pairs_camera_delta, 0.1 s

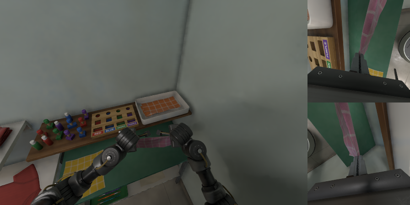R 103 200 690, -6 32 94, -9 -94 32, 2. L -117 215 671, -6 32 94, 10 94 -32, 3. Base. Head 0 41. Camera 1643, 0 -75 -66

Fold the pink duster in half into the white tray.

R: position x=-2 y=+0 z=-2 rotation rx=+0.2 ry=+0.1 rz=-0.1 grip=+2 | L: position x=-1 y=+0 z=-2 rotation rx=+0.2 ry=+0.1 rz=+0.0 grip=+1 | base forward=-12 left=+0 turn_left=+2.7
